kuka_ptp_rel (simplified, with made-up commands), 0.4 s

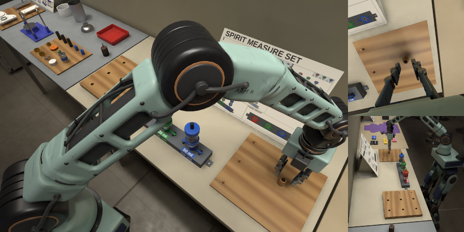R joints 36 51 -9 78 9 51 -40, 469 -403 927, 0 -1 -100, -13 -99 1, 38. Torso joints 422. Base. Camera 72 -305 1587, 48 39 -78, 56 -83 -6

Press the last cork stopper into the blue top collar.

PTP_REL {A1 0.17, A2 2.64, A3 0.43, A4 0.13, A5 0.27, A6 -2.80, A7 -0.08}
